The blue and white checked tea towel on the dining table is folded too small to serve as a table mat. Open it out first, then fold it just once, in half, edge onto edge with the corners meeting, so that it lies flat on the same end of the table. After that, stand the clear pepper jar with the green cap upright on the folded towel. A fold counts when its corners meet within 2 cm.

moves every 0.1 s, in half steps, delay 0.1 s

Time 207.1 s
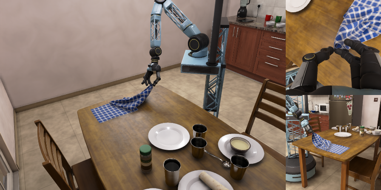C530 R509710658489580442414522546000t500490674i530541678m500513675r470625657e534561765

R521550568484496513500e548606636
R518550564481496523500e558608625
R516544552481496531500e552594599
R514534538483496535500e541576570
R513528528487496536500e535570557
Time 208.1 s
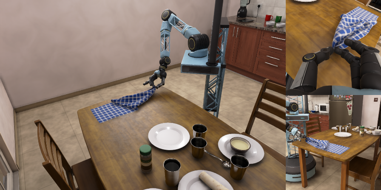C530 R516728680462551423408486537000t500490674i530541678m500513675r470625657e560606807

R509528529494496537500
R506530527494496537500
R506528525495498535500
R505522521496498529500
R502512512499498516500
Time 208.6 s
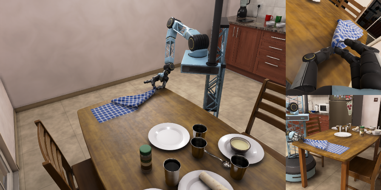C530 R517735686450533420416459536000t500490674i530541678m500512675r470625657e572625815

hold
R500500500
hold
hold
hold
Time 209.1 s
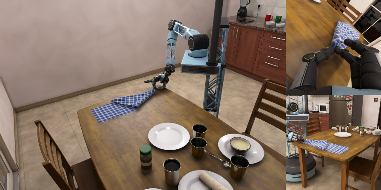C530 R518736687449531420418456535000t500490674i530541678m500512675r470625657e572626815

hold
R500498500500500502500t500487502i500567491m500507504
Rt500481502i500576486m500512504
R500498500t500477501i500559484m500518504
Rt500485500i500527485m500514501
Rt500490500i500515489m500510500
hold
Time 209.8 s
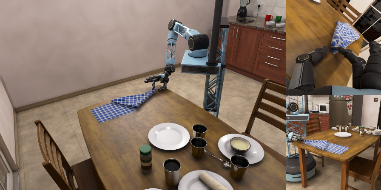C530 R518735687449530420418455535037t500469676i530618663m500529679r470625657e573626815

hold
R500500502t500499500
R511498517i500502498
R521498533e517470503
R529496546e521458503
